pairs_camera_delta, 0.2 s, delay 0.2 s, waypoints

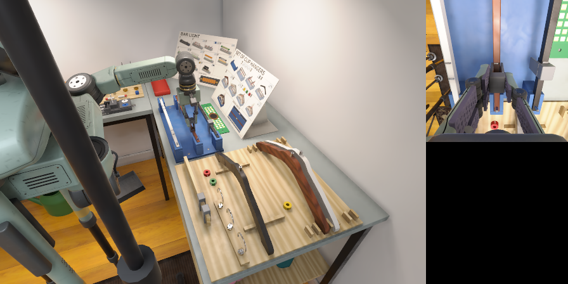R -92 -93 1010, 3 77 63, 94 -23 23, 21. Base. Camera 681, -3 -77 -63

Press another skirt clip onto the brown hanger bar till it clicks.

position x=+0 y=+15 z=+12 grip=-21 | base forward=+0 left=+0 turn_left=+0.0
